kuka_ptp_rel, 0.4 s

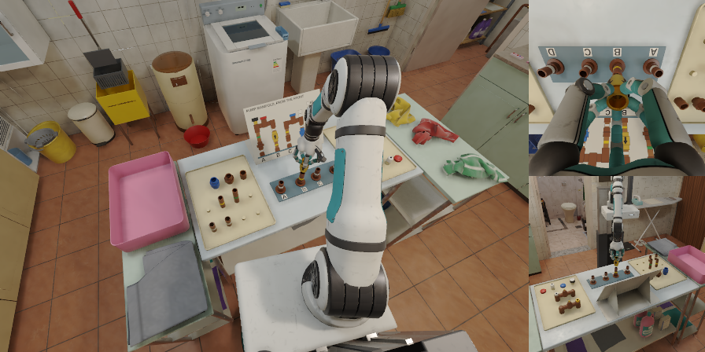R joints 14 44 99 0 38 -61, 593 -137 190, 0 0 -100, 69 73 0, 28, tips 0 -21 146, 21 -7 146, 14 18 146, -13 18 146, -20 -6 146. Torso joints 863. Base. Camera 13 171 978, 56 -12 -82, -20 -98 0

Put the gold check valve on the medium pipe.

PTP_REL {A1 0.00, A2 3.10, A3 -0.79, A4 0.00, A5 -2.33, A6 0.00}
GRIP(13.0)
